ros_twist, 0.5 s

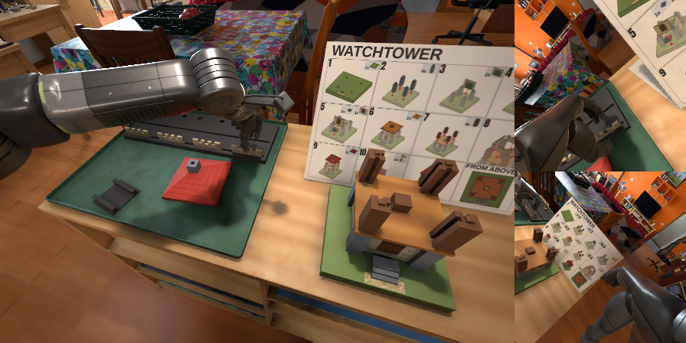R 429 -431 307, 0 0 -100, 98 22 0, 96, tips 15 -12 123, 21 106 124, 4 106 125, -13 107 122, -28 104 102. L 650 122 81, 1 7 -100, -99 13 0, 39, tips 15 -20 124, 24 -74 126, 6 -74 126, -10 -40 66, -21 -39 60. Base. Camera 249 15 423, 65 16 -74, 17 -98 -6

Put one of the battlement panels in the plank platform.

right_twist: {linear: {x: 0.000, y: 0.000, z: 0.000}, angular: {x: 0.00, y: 0.00, z: 0.00}}
right_gripper: {position: 0.096}
right_thumb: {thumb_x: 0.000, thumb_y: 0.000, thumb_z: 0.000}
right_index: {index_x: 0.000, index_y: 0.000, index_z: 0.000}
right_middle: {middle_x: 0.000, middle_y: 0.000, middle_z: 0.000}
right_ring: {ring_x: 0.000, ring_y: 0.000, ring_z: 0.000}
right_little: {little_x: 0.000, little_y: 0.000, little_z: 0.000}
left_twist: {linear: {x: 0.023, y: 0.025, z: -0.032}, angular: {x: 0.00, y: 0.00, z: 0.00}}
left_gripper: {position: 0.039}
left_thumb: {thumb_x: 0.000, thumb_y: 0.000, thumb_z: 0.000}
left_index: {index_x: 0.000, index_y: 0.000, index_z: 0.000}
left_middle: {middle_x: 0.000, middle_y: 0.000, middle_z: 0.000}
left_ring: {ring_x: 0.000, ring_y: 0.000, ring_z: 0.000}
left_little: {little_x: 0.000, little_y: 0.000, little_z: 0.000}
cmd_vel: {linear: {x: 0.000, y: 0.000}, angular: {z: 0.000}}
